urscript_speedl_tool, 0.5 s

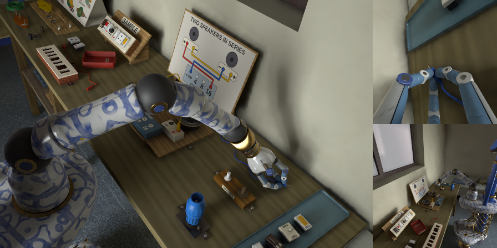R 374 829 700, 70 69 -19, -66 73 18, 8, tips 0 -12 147, 11 3 145, -12 3 145. Base. Camera 850, 5 65 76, 100 -8 0

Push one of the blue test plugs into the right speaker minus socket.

speedl(in_tool([0.028, -0.141, -0.092, -0.15, -0.11, 0.40]), a=5)
rq_move(255)
set_thumb([0.000, 0.000, 0.000])
set_index([0.000, 0.000, 0.000])
set_middle([0.000, 0.000, 0.000])
set_base([0.000, 0.000, 0.000])
